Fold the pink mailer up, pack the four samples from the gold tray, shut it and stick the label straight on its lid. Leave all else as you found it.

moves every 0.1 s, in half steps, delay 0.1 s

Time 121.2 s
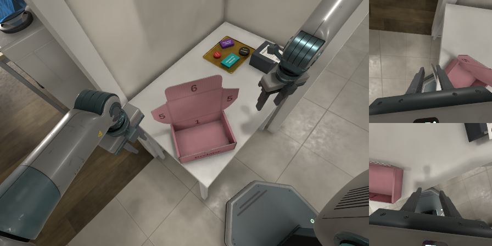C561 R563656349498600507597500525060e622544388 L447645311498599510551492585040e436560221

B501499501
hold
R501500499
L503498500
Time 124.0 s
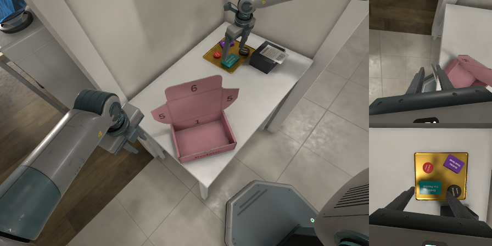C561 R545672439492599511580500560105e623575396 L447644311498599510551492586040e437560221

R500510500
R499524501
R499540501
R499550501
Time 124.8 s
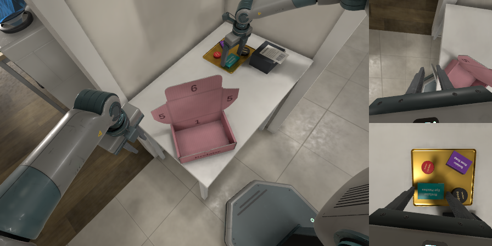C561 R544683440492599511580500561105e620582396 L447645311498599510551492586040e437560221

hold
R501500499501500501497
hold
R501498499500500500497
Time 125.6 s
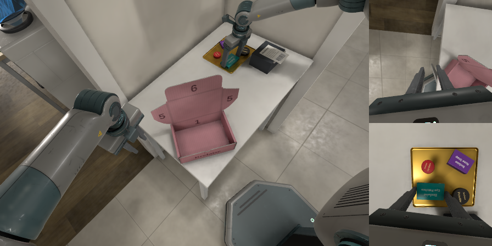C561 R544684440492599511580500561093e620583396 L447645311498599510551492586040e437560221

hold
R501498499500500500497
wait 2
R501498499500500500497
hold
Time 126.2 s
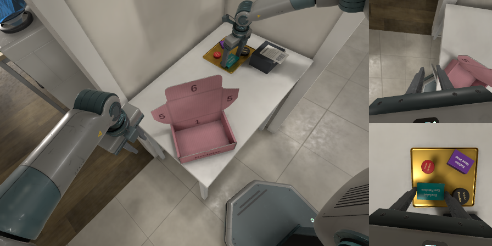C561 R544684440492599511580500561092e620583396 L447645311498599510551492586040e437560221

hold
R504470496
R506442486
R513416458
R521412420e544422500
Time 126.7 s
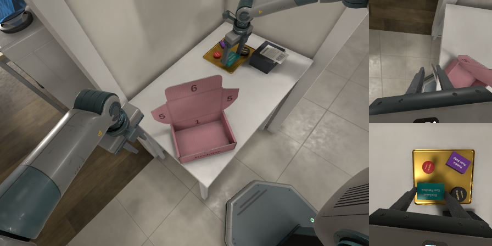C561 R544678439492599511580500560092e621581396 L447645311498599510551492586040e437560221

R527418392
R531432375500502500500
R534448367
R534462364497506500500
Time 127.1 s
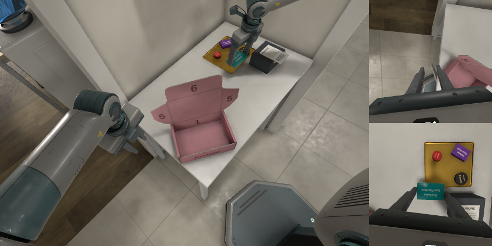C561 R548666423491599512580500560092e631566396 L447644311498599510551492586040e437560221

R533476360497510500500e520460492
R533488357496512498500e506466492
R533494354497514497500e493472493
R533496354497514497500e486478494
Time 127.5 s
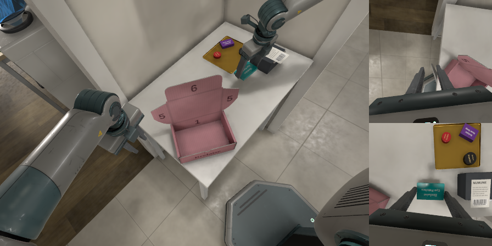C561 R554660395492599512583500555092e636558394 L447645311498599510551492586040e437560221

R533498354499514499500e476482495
R531498355497514500500e463484493
R528500355497516500500e451488494
R517498358497518500500e427492489
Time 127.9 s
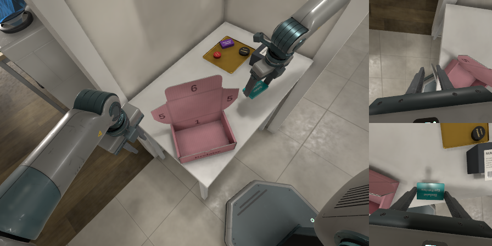C561 R559660369493599513588500547092e633554393 L447644311498599510551492586040e437560221

R483498368499522499500e392496484
R443496384499524499500e361500472
R405496408499526499500e351500462
R380496431499524501500e359502452
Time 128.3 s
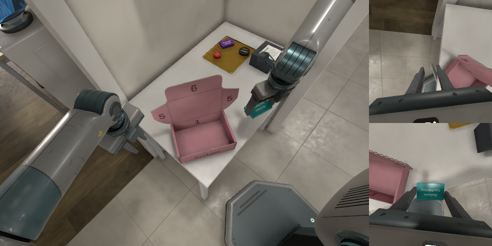C561 R554659347495599513594500535092e615552390 L447644311498599510551492586040e437560221

R369496451499520501500
R365496462499514501500
R364498472
R361500480500504503500
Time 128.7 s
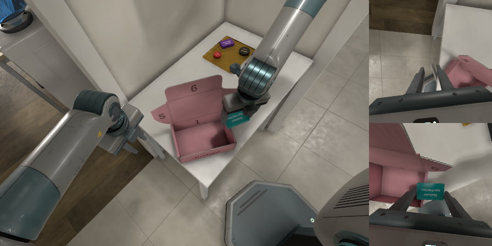C561 R530659338498599513597499523092e591553381 L447645311498599510551492586040e437560221

R358502483e403532443
R362502484e408532441
R377500486e418532442
R400500490e435532451
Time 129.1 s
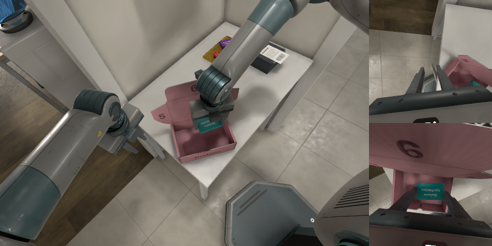C561 R505660334498599513598499522092e573558371 L447645311498599510551492586040e437560221

R438498495
hold
hold
hold
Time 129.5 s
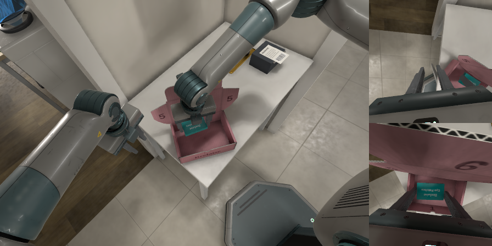C561 R494660333497599513598500522092e565561364 L447645311498599510551492586040e437560221

hold
hold
hold
hold
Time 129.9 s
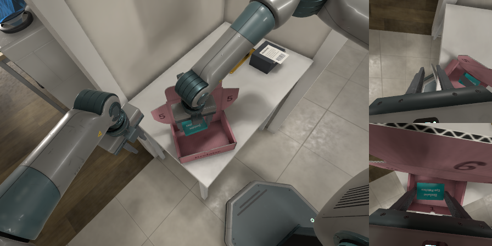C561 R494660333497599513597500522092e565561364 L447645311498599510551492586040e437560221

R504498502
hold
hold
hold
R497518503
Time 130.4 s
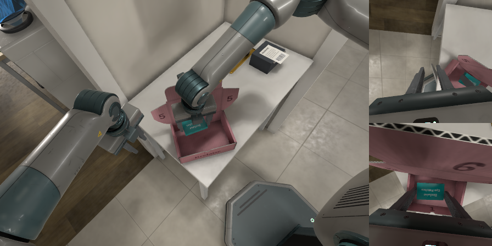C561 R494660334497599513597500522092e565561365 L447645311498599510551492586040e437560221

R493542504
R487572507
R484588507
R487588507
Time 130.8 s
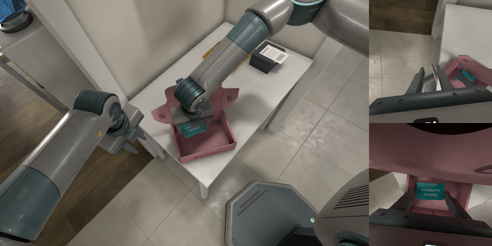C561 R492669335497599513597500522092e563566364 L447645311498599510551492586040e437560221

R493576504
R499554501
R503538500
R503522500
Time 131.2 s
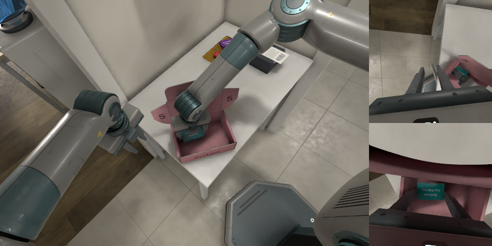C561 R491681335497599513597500522092e560577363 L447645311498599510551492586040e437560221

R503514500
hold
R503500500500500500509
hold
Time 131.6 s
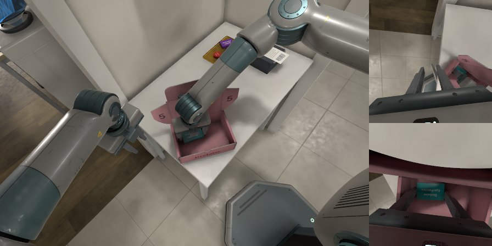C561 R491685335497599513597500522092e560579363 L447645311498599510551492586040e437560221

hold
hold
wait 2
R504468499
R506434497e507452502
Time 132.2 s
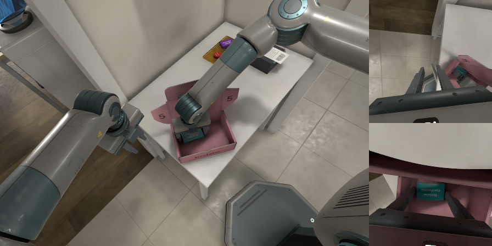C561 R491685335497599513597500522101e560579363 L447645311498599510551492586040e437560221

R516394493
R531376492
R569392495
R609426502
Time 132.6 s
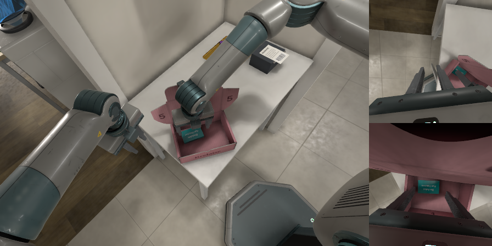C561 R494666334496599514597501522101e563567364 L447645311498599510551492586040e437560221

R640464511
R652484516
R657496517e594470557
R656500520501500499497
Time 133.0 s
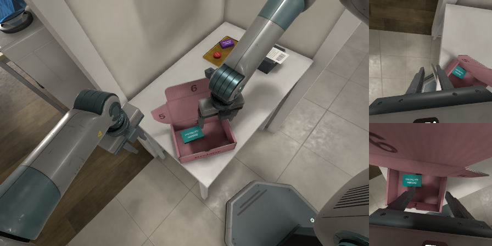C561 R518659337496599514597501523101e578556374 L447645311498599510551492586040e437560221

R655502527504498499500
R653502534507498499500
R648502550510498502497e613486544
R637502566511498500500e618488540
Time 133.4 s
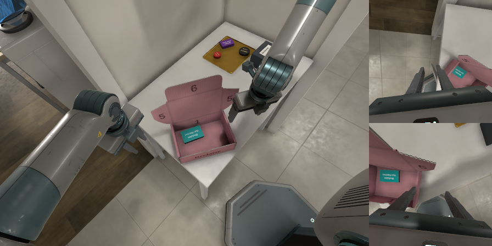C561 R545659342495598517597501524095e596552383 L447645311498599510551492586040e437560221

R600500595511496500497e621494535
R561500621510498502500e621500529
R521502639508498500497e603504522
R496502647e584524520
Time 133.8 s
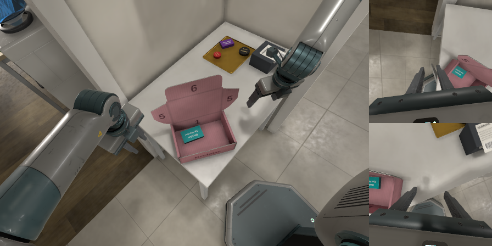C561 R561660360493597523597501525089e619550390 L447645311498599510551492586040e437560221

R481500652506498500497e570540519
R478500652507500502500
R478500652507500502496
R478500649507500502500
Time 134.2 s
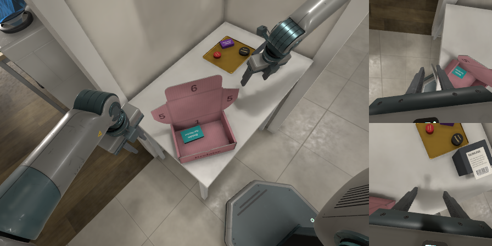C561 R558660384493597525596500526086e633555393 L447645311498599510551492586040e437560221

R478498649507498502500e508520506
R477498651e497522506
R477500651506498503500e486524505
R476500652506500503500e477528505
